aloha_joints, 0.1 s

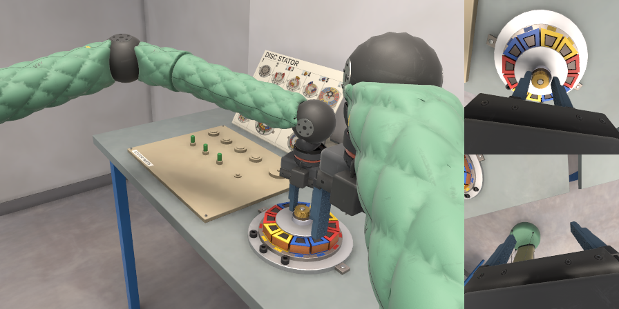R joints 108 75 -85 121 -74 107 -132, 587 -430 1124, 0 0 -100, 0 -100 0, 110. L joints 99 13 -101 84 99 -82 86, 820 -121 931, 0 0 -100, 28 -96 0, 41. Torso joints 580. Camera 245 -657 1437, 52 73 -44, 82 -57 2
[1.726, 0.235, -1.755, 1.467, 1.731, -1.439, 1.494, 0.37, 1.882, 1.316, -1.478, 2.116, -1.299, 1.861, -2.298, 1.00, 0.580]

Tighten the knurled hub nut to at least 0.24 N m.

[1.749, 0.232, -1.786, 1.471, 1.755, -1.413, 1.995, 0.37, 1.883, 1.316, -1.477, 2.116, -1.298, 1.862, -2.298, 1.00, 0.579]
